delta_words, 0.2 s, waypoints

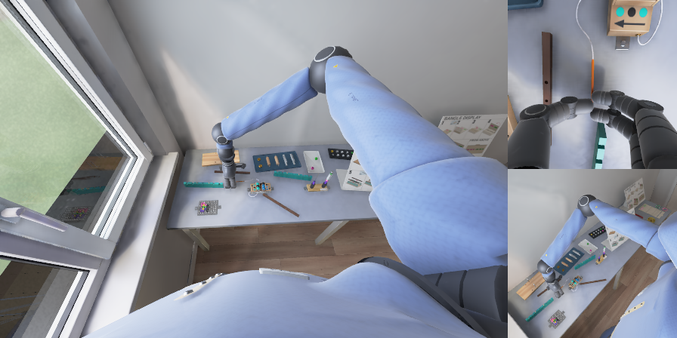R -126 818 534, 0 100 0, 2 0 -100, 0, tips 0 -10 159, 15 8 160, -15 8 160. Camera 837, 0 79 61, 100 0 0

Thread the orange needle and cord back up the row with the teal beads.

R down 13 tipaway 0t500503499i500498499m500497498
